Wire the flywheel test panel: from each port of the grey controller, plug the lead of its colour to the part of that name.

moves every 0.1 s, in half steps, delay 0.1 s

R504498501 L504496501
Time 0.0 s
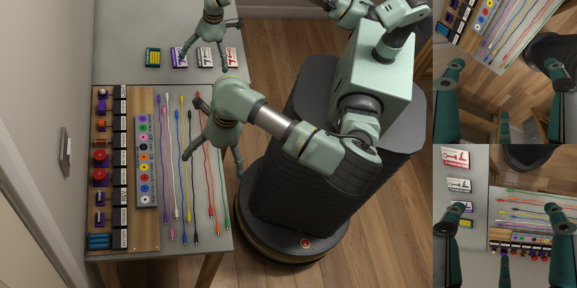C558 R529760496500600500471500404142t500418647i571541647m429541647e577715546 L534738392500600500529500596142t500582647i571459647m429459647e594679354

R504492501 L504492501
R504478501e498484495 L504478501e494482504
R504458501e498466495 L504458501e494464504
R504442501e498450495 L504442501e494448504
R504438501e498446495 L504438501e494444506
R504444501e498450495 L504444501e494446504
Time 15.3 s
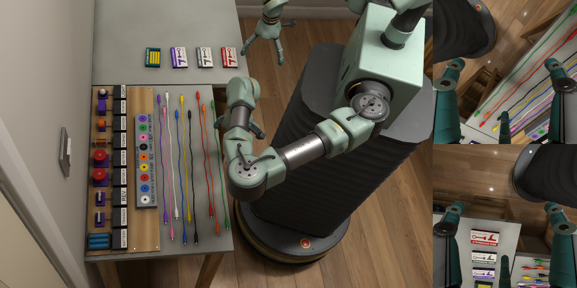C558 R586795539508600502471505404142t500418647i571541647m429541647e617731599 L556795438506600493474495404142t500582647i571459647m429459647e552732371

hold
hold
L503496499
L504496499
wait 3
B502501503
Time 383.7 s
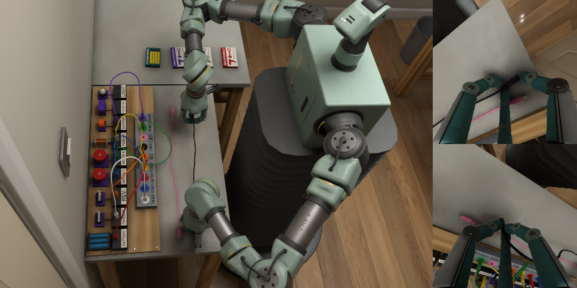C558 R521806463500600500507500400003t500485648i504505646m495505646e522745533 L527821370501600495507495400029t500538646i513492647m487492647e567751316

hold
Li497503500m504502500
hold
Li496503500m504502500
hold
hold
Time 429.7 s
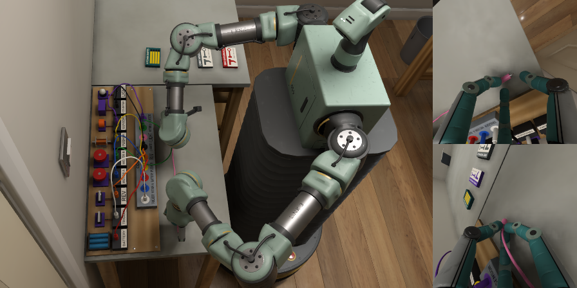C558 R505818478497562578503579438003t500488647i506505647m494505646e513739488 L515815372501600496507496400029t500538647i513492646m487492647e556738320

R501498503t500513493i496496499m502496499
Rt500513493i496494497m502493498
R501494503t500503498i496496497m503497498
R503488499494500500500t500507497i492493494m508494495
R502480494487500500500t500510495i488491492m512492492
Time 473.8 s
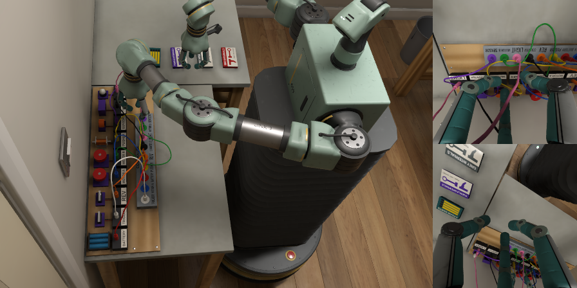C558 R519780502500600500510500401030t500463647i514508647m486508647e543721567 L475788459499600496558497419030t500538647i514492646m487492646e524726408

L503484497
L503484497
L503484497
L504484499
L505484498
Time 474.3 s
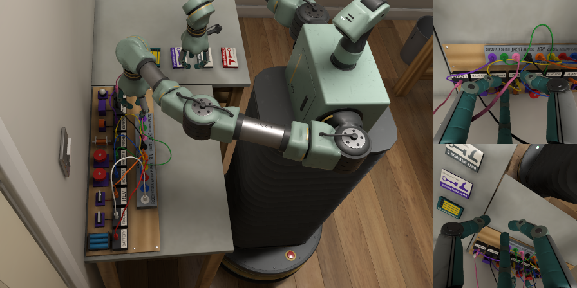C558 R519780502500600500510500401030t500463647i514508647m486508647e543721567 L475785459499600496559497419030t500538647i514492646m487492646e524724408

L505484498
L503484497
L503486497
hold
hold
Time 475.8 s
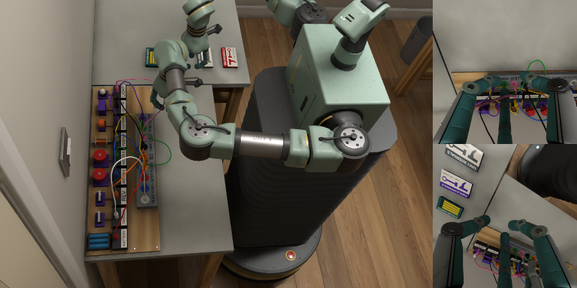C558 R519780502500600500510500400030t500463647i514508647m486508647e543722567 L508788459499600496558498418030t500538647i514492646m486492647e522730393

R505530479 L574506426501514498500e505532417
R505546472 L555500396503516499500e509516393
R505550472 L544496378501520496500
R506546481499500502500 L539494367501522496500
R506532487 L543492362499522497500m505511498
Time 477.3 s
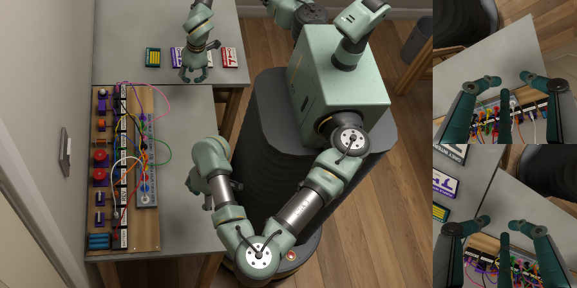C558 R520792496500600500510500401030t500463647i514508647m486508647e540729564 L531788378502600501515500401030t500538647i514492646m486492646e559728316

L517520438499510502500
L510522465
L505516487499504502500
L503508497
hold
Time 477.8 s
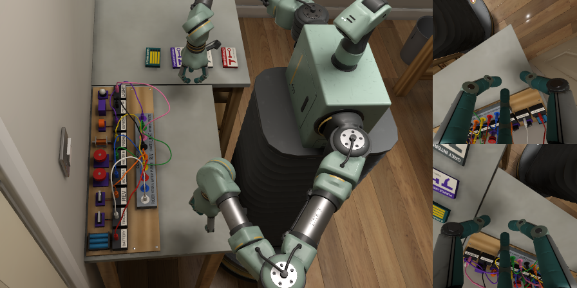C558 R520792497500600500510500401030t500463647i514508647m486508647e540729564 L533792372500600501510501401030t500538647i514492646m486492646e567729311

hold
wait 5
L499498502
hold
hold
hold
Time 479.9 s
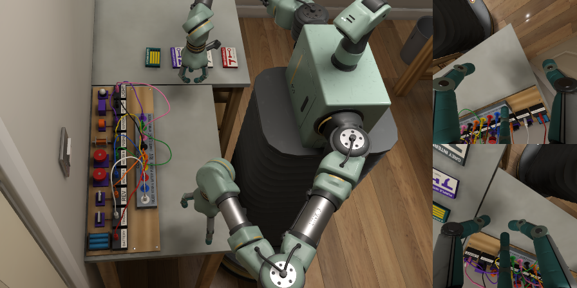C558 R520792497500600500510500401030t500463647i514508647m486508647e540729564 L532792372500600500510500401138t500580647i565463647m435462647e567729311

Rt500490500i521512500m477514500 Lt500503499
Rt500480500i523513501m475515500
Rt500476500i528516500m475514500 Lt500500499
Rt500475499i528516499m475514499 Lt500499500
Rt500474499i525515499m475514499
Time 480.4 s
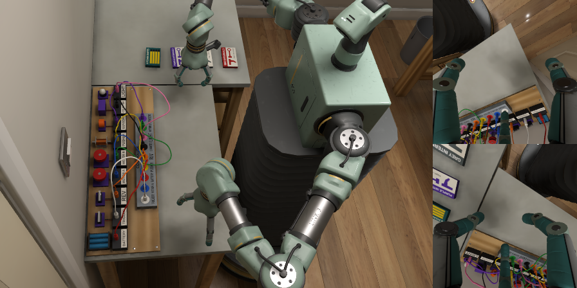C558 R520792497500600500510500401104t500439647i551529648m449530648e540729564 L532792372500600500510500401142t500582646i571459646m429459646e567729311

Rt500480500i517510500m483509500
Rt500490500
Rt500497500i506503499m495503499
Rt500498500
Rt500497499
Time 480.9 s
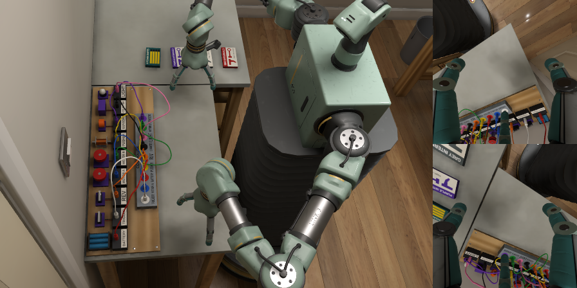C558 R520792497500600500510500401142t500420647i570540647m430540647e540729564 L532792372500600500510500401142t500582646i571459646m429459646e567729311

Rt500499500i501501500
hold
hold
hold
hold
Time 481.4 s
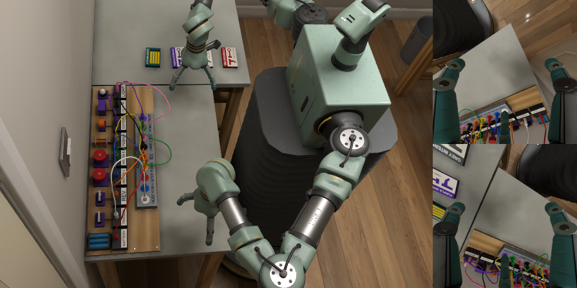C558 R520792497500600500510500401142t500418647i571541647m429541646e540729564 L532792372500600500510500401142t500582646i571459646m429459646e567729311

hold
hold
hold
hold
hold
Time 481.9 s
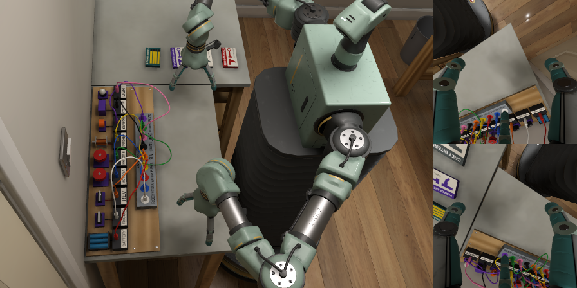C558 R520792497500600500510500401142t500418647i571541647m429541646e540729564 L532792372500600500510500401142t500582646i571459646m429459646e567729311

done
